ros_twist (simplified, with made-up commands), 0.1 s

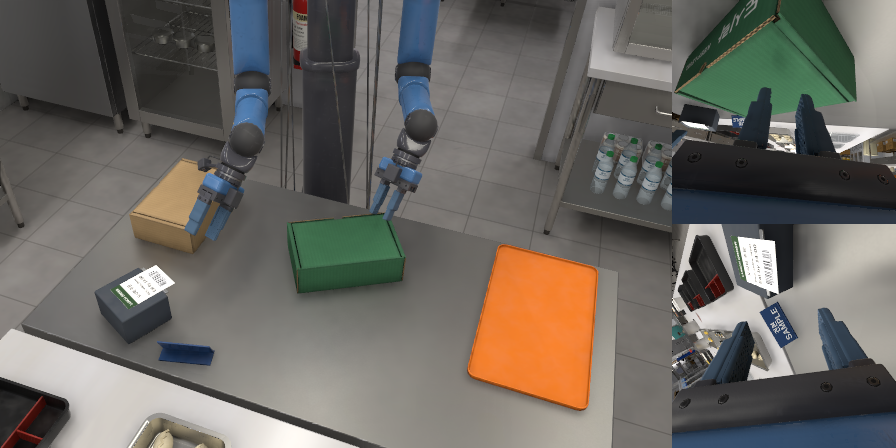R 573 -312 158, 55 -45 -70, -55 43 -71, 68. L 478 97 126, 46 -41 -79, 66 75 0, 28. Base. Camera 1646 -105 1111, -75 6 -66, 5 100 3

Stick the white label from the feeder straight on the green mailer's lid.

right_twist: {linear: {x: 0.118, y: -0.204, z: -0.023}, angular: {x: 0.03, y: -0.07, z: -0.66}}
right_gripper: {position: 0.068}
left_twist: {linear: {x: 0.082, y: 0.014, z: -0.002}, angular: {x: 0.12, y: 0.21, z: -0.58}}
left_gripper: {position: 0.028}
cmd_vel: {linear: {x: 0.000, y: 0.000}, angular: {z: 0.00}}
